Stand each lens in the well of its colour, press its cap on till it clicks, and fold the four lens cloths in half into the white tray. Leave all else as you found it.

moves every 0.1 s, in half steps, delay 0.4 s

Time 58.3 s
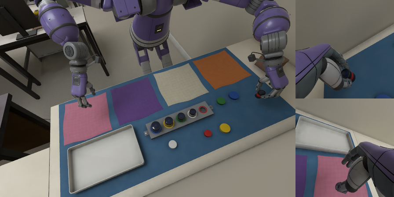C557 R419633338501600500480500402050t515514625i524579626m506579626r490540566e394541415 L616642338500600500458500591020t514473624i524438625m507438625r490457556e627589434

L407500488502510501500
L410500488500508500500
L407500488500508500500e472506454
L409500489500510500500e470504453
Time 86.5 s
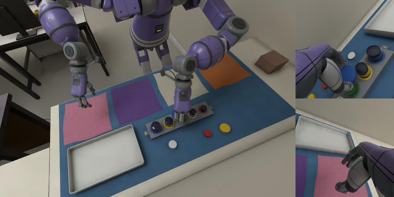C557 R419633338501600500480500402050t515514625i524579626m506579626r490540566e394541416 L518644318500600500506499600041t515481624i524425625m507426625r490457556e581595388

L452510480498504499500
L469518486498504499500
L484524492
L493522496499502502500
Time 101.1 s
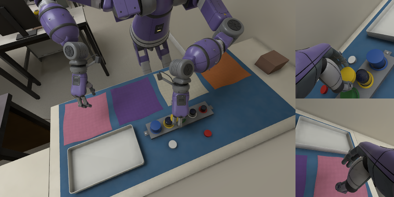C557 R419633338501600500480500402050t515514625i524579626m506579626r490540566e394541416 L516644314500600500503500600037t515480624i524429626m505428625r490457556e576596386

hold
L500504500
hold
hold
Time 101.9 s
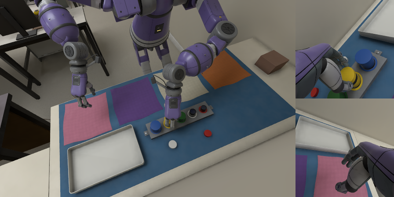C557 R419633338501600500480500402050t515514625i524579626m506579626r490540566e394541416 L510649315500600500505500600037t515480624i524429626m505428625r490457556e572598386

L500506500
L501508498
L500508500
L500508500
L500508500t503464487i497520494m501518494
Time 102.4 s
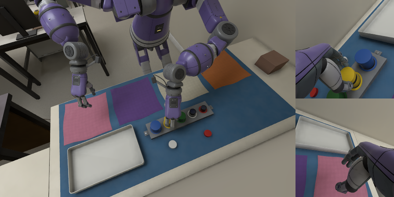C557 R419633338501600500480500402050t515514625i524579626m506579626r490540566e394541416 L510650315499600499505501600037t515480624i524429626m505428625r490457556e573598386

hold
hold
hold
L500502500t505460485i496522493m500520492
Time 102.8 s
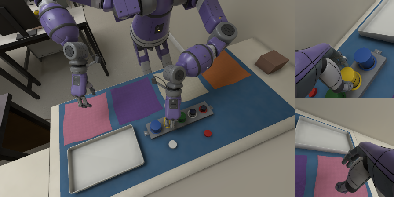C557 R419633338501600500480500402050t515514625i524579626m506579626r490540566e394541416 L510652315499600499505501600037t515480624i524429626m505428625r490457556e573599387

L500508500m500521492
L500514500t505459484
L500518500t506459484i498522493
L502518501
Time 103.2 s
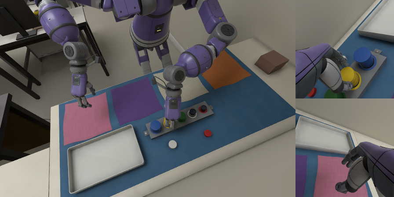C557 R419633338501600500480500402050t515514625i524579626m506579626r490540566e394541416 L510652315499600499505501600037t514480624i524429625m506427626r490457556e572600387

L502518501
hold
L500520500
hold
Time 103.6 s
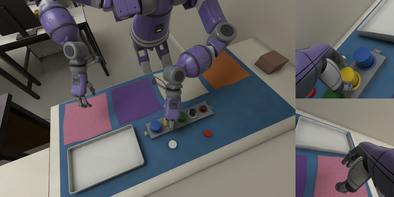C557 R419633338501600500480500402050t515514625i524579626m506579626r490540566e394541415 L510653315499600498505502600037t514480624i523429625m508428625r490457556e572600387

L502520501
L502520501
hold
L502522501
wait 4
L502506501
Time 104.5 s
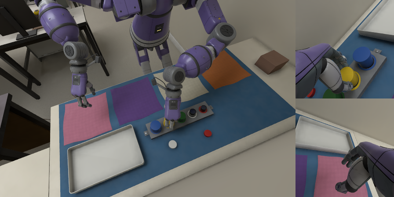C557 R419633338501600500480500402050t515514625i524579626m506579626r490540566e394541415 L510653315499600498505502600037t514481624i524430625m508428625r490457556e572601387

L502502501
L502496501
L501492503
L500490500
hold
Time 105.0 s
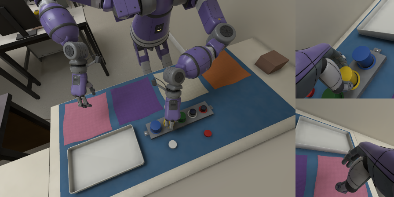C557 R419633338501600500480500402050t515514625i524579626m506579626r490540566e394541416 L510654315499600498505502600035t515480624i524430625m508428625r490457556e572601387

Lt503459484i498519494m498520492
hold
L499500502
L499502502
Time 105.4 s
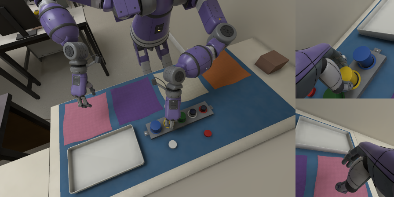C557 R419633338501600500480500402050t515514625i524579626m506579626r490540566e394541416 L510653315499600499505501600036t515480624i524431625m508428625r490457556e572600387

L500506500
hold
L500504500
hold
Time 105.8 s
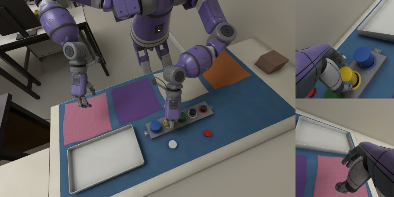C557 R419633338501600500480500402050t515514625i524579626m506579626r490540566e394541416 L510653315499600499505501600035t513480624i524431625m508428625r490457556e572600387

Lt506459484
hold
hold
Lt503478495i498510498m499511497
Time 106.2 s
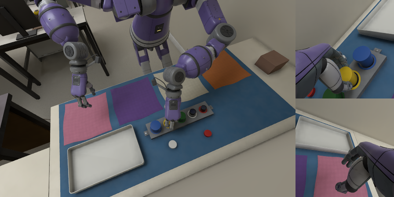C557 R419633338501600500480500402050t515514625i524579626m506579626r490540566e394541416 L510654315499600499505501600035t513480624i525431625m508428625r490457556e572601387

Lt499500500i500501500m500501500
Lt499501500i500499500m500499500
Lt499501500i500499500m500498500
Lt500501500i500498500m500498500
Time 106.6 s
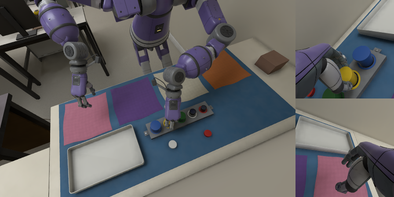C557 R419633338501600500480500402050t515514625i524579626m506579626r490540566e394541416 L510654315499600499505501600035t514480624i525431625m508428625r490457556e572601387

Li500497500m500498500
Lt501507500i500491500m500492500r500501504
Lt501509500i500489500m499490500r500502506
Lt501507500i499491500m499493500r500503507
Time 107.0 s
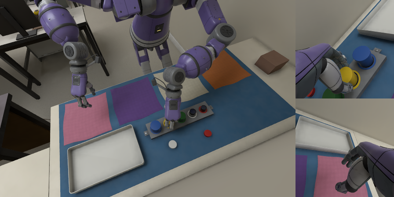C557 R419633338501600500480500402050t515514625i524579626m506579626r490540566e394541416 L510654315499600499505501600040t513483624i525429625m508426625r490457556e572601387

Lt501503500r500501505
Lt501500500r500500504
hold
Lr500500502
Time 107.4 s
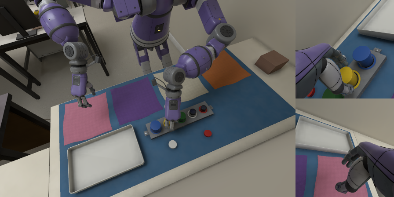C557 R419633338501600500480500402050t515514625i524579626m506579626r490540566e394541416 L510654315499600499505501600054t514488624i525421625m507419626r490458559e572601387

hold
hold
L500492500t500498500i500501500m500501500
L500482500t500489499i500505500m500505499r500500499
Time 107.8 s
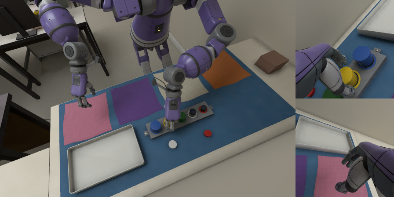C557 R419633338501600500480500402050t515514625i524579626m506579626r490540566e394541416 L510654315499600499505501600060t515491624i524416625m507416625r490459565e572601387

L501468498t500498500i500502500m500502500r500501500
L505462498500498500500t500491499i500505500m500505499r500500499
L523460494t500503500i500499500m500499500r500500501
L544464489503498499500i500499500
L565476482503496499500e538478506
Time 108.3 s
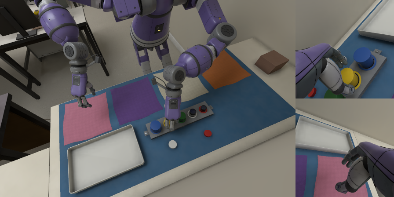C557 R419633338501600500480500402050t515514625i524579626m506579626r490540566e394541416 L510651315499600499505501600051t515485624i524419625m507419625r490460566e572600387

L577488476
L585498474500496500500
L585500474
L586502477500496500500
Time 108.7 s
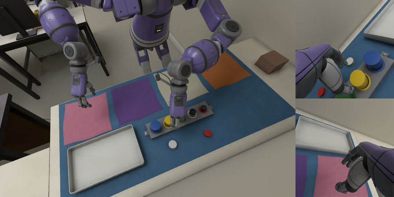C557 R419633338501600500480500402050t515514625i524579626m506579626r490540566e394541416 L516643313499600500504501600052t515486624i524419625m507419625r490460566e576596387

L586500477500496500500
L586504477500496500500
L582512477501496498500e522494509
L566536480501496498500e512506508
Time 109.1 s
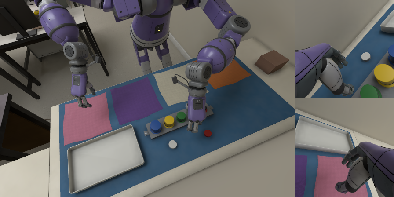C557 R419633338501600500480500402050t515514625i524579626m506579626r490540566e394541416 L534643308499600500501500600053t515487624i524419625m507419625r490460566e584595389

L548556484e499520506
L526570493500498500500e492530507
L508564497498496499500
L500556500
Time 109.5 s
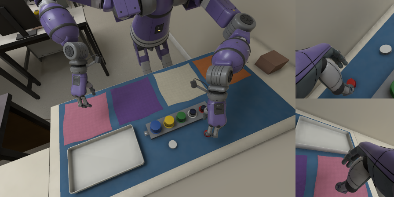C557 R419633338501600500480500402050t515514625i524579626m506579626r490540566e394541416 L551644303500600500498500600053t515487624i524419625m507419625r490460566e590594391

L498544499
L500530500500498500500
L499524502
L500512500
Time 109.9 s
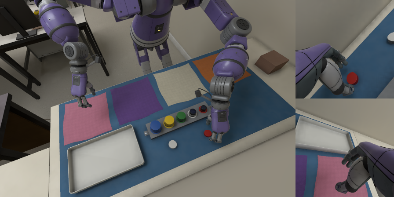C557 R419633338501600500480500402050t515514625i524579626m506579626r490540566e394541416 L556658301500600500496500600053t515487624i524419625m507419625r490460566e589599393

hold
hold
hold
Lt500494500i500505500m500505500
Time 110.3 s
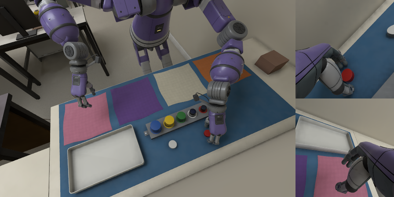C557 R419633338501600500480500402050t515514625i524579626m506579626r490540566e394541416 L555664301500600500495500600053t515487624i524419625m507419625r490460566e586602393

hold
Li500505500
Lt500496500i500505500m500504500
Li500505500m500504500
Lt500497500i500505500m500504500
Lt500497500i500504500m500504500
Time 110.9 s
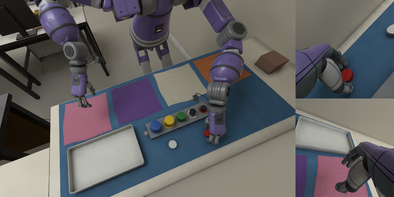C557 R419633338501600500480500402050t515514625i524579626m506579626r490540566e394541416 L555664301500600500495500600044t515483624i524423625m507423625r490460566e586603393

Lt500497500i500504500m500504500
Lt500497500i500504500m500504500
Lt500497500i500504500m500504500
Lt500497500i500505500m500504500
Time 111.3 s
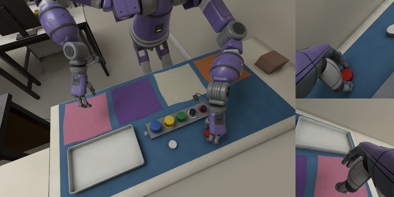C557 R419633338501600500480500402050t515514625i524579626m506579626r490540566e394541416 L555664301500600500495500600036t515479624i524429625m507427625r490460566e586603393

Lt500501500i500499500m500504500
Lt500499500i500501500m499500500
Lt501485497i499507498m499505498r500500498
Lt502472492i498514496m499511496r500500497
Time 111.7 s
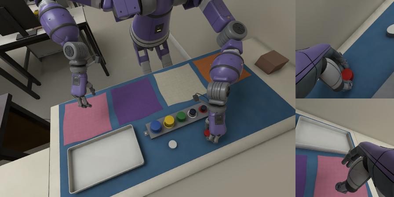C557 R419633338501600500480500402050t515514625i524579626m506579626r490540566e394541416 L555664301500600500495500600029t515477624i524433625m507432625r490460566e586603393

Lm500511496
Li498514496m500512496r500500497
Lm500512495r500500497
hold
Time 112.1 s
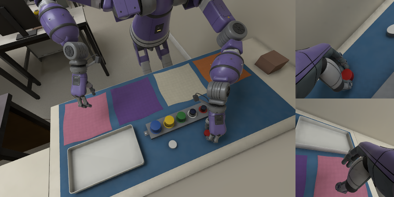C557 R419633338501600500480500402050t515514625i524579626m506579626r490540566e394541416 L555664301500600500495500600026t515475624i524434625m506433625r490460565e586603393

Lt503475492r500500497
hold
L500496500r500499497
L500488500
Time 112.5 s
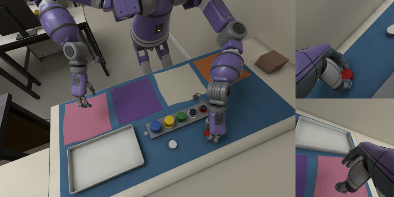C557 R419633338501600500480500402050t515514625i524579626m506579626r490540566e394541416 L555664301500600500495500600025t515474624i524435625m506434625r490460561e586603393

L500478500500498500500
L500470500r500499498
L500458500500496500500
L500450500500496500500
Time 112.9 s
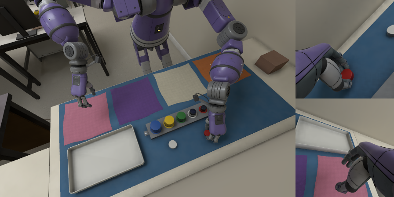C557 R419633338501600500480500402050t515514625i524579626m506579626r490540566e394541416 L555663301500600500495500600025t515475624i524435625m506434625r490459558e586603393

L499444506500496500500e519470498
L500438518500496500500
L501444537500494500500
L500460556500494500500t502473491i498515495m500512495r500499500
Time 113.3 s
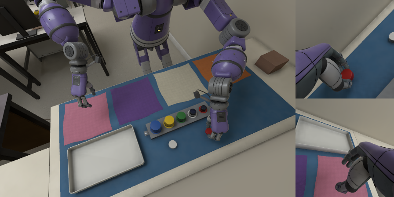C557 R419633338501600500480500402050t515514625i524579626m506579626r490540566e394541416 L555656301500600500493500600025t515475624i524435625m506434625r490458556e588600393

L500480570502494501500t503469489i498517495m500514495
L498494573502494501500t504466487i497518494m500516494
L500502574503494499500t504465485i497519493m499516493e541502534
L499508576503494499500e538504535
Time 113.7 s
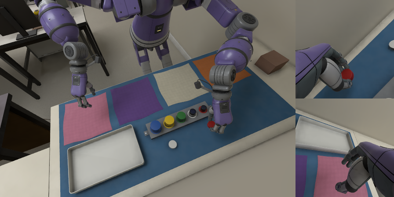C557 R419633338501600500480500402050t515514625i524579626m506579626r490540566e394541416 L556645307500600499489501599025t515475624i524435625m506434625r490458556e594595394

L499516567502494501500t504465486e530510533
L500526554502494501500
L501534534
L501538516
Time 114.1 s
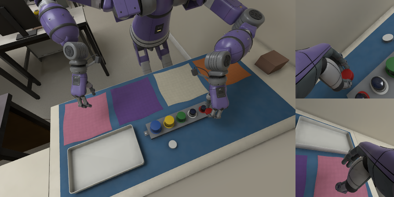C557 R419633338501600500480500402050t515514625i524579626m506579626r490540566e394541416 L556643322500600500485500599024t515474624i524435626m506434625r490457556e603595401

L498532504500498500500
L497524501
L498512499500498500500
L500506500
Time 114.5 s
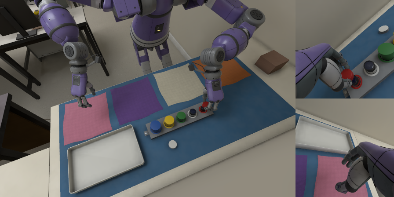C557 R419633338501600500480500402050t515514625i524579626m506579626r490540566e394541416 L556649331500600500482500598024t515474624i524435626m505434625r490457556e608598407

hold
hold
hold
L502500501499500502500
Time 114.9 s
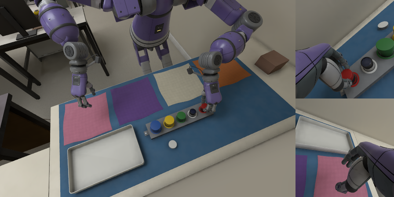C557 R419633338501600500480500402050t515514625i524579626m506579626r490540566e394541416 L556653331500600500480500598024t515474624i524435626m505434625r490457556e607601407

L502500501496500507500
L501502503495500509500
L501506503
L500508500
L501510498
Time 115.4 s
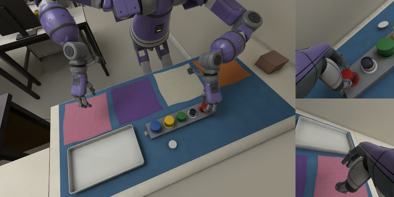C557 R419633338501600500480500402050t515514625i524579626m506579626r490540566e394541416 L556653332499600500480500598024t515474624i524435626m505434625r490457556e607601407

L500508500
L502508501
L500506500
hold
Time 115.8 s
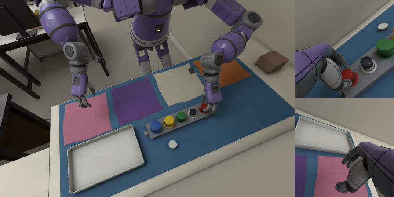C557 R419633338501600500480500402050t515514625i524579626m506579626r490540566e394541416 L556654332495600498480501598024t515474624i524435626m505434625r490457556e609603409

hold
hold
L500504500t505462483i496521492m500518492
L500510500t505461482i496522491
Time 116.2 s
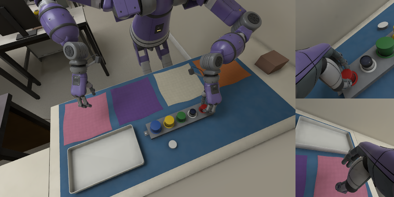C557 R419633338501600500480500402050t515514625i524579626m506579626r490540566e394541416 L556655332495600498480501598024t515474624i524435625m505434625r490457556e608603410

L500514500m500519491
L500516500
L500518500
L499518502
L499518502t506460482m499518492
L499520502
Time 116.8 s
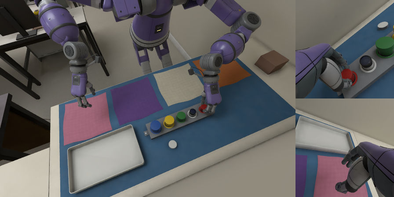C557 R419633338501600500480500402050t515514625i524579626m506579626r490540566e394541416 L556656332495600497480502598024t515474624i523435625m507435625r490457556e608604410

hold
L499520502t505460482i497520492m498518492
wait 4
L502514501
L502508501
L500500500
L499496502
L499496502
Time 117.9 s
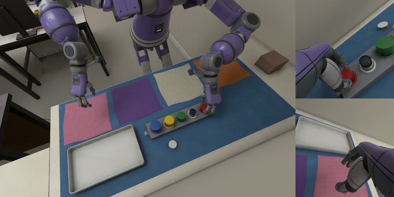C557 R419633338501600500480500402050t515514625i524579626m506579626r490540566e394541415 L556656331495600497480502598024t515474624i523435625m506435624r490457556e608604410

hold
hold
hold
hold
